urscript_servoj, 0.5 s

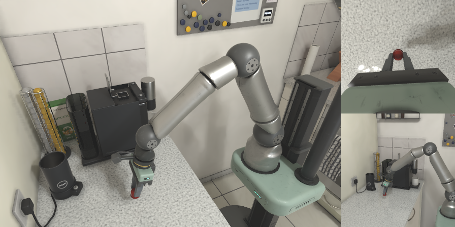R joints 1 25 1 104 0 36 -1, 600 -7 985, 28 0 -96, 1 -100 0, 27. Torso joints 514. Camera 675 500 1629, -32 -77 -55, -92 39 -1
servoj([0.0234, 0.4312, 0.0125, 1.8109, -0.0033, 0.6201, -0.0167])
rq_move(193)
set_torso([0.514])

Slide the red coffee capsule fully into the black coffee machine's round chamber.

servoj([0.1377, 0.2748, 0.0098, 1.7055, 0.0422, 0.8854, -0.1561])
rq_move(195)
